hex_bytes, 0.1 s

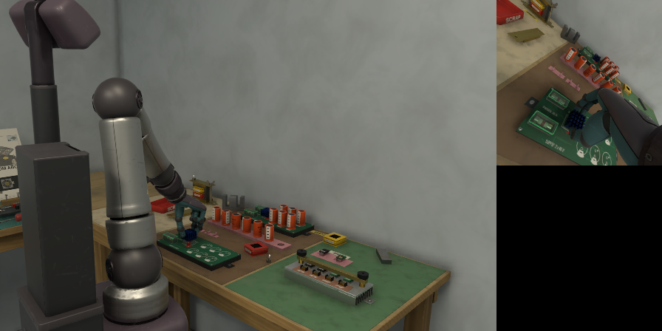R -170 519 1362, 0 100 0, 69 0 73, 29, tips 15 24 124, 24 67 126, 6 67 125, -10 43 56, -22 42 51. Base. Camera 574, 1 22 98, 100 -2 0

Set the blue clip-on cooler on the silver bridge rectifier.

7FF805811800800800DA1800800800800800800800800800800800800800800800800800800
